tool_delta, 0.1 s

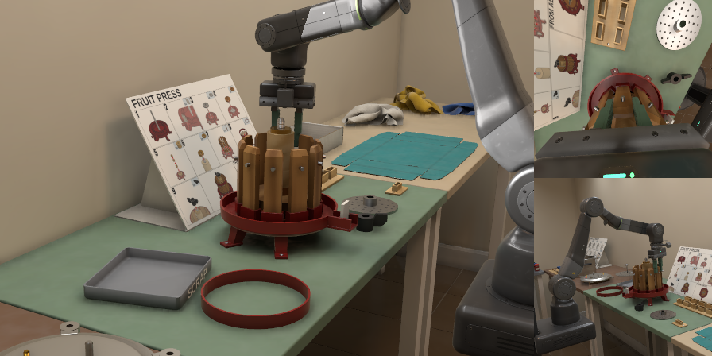R 49 359 1511, 0 100 0, 99 0 -17, 33. Base. Camera 542, 1 28 96, 100 -2 0

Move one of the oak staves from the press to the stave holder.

R500500501500500500467 B500500500
